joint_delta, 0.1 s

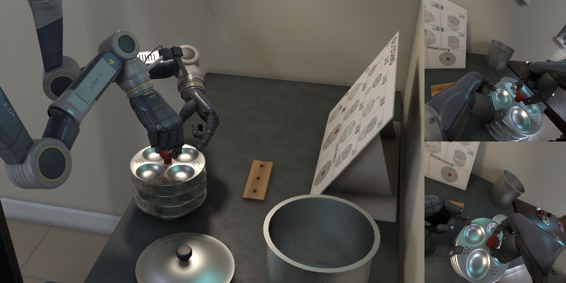R joints -21 31 -50 87 -15 -113 93, 395 51 151, 0 0 -100, 83 -55 0, 13, tips 7 27 123, 17 64 125, 7 45 63, -10 43 56, -22 42 51. L joints 11 6 14 80 65 -90 -23, 420 122 131, -26 -83 -49, -95 31 -1, 31, tips 15 -16 125, 15 -80 126, 7 -44 74, -10 -40 66, -21 -39 60. Torso joints 679. Base. Camera 719 -976 884, -18 81 -55, 98 20 -3

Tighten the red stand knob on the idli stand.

R501498499498499503501487t520532488i504472488m500500500r500499500l500500500 L500498500497498502497507t494507500i500500499m500500500r500500500l500500500 B500500500
